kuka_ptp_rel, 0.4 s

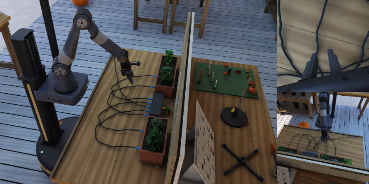R joints -16 32 101 7 33 -23, 486 135 88, 21 13 -97, 54 -84 1, 24. Torso joints 498. Base. Camera 781 -1210 1222, -13 73 -67, 98 20 3

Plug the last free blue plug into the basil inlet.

PTP_REL {A1 -11.54, A2 -0.85, A3 1.80, A4 1.57, A5 -0.61, A6 -3.96}
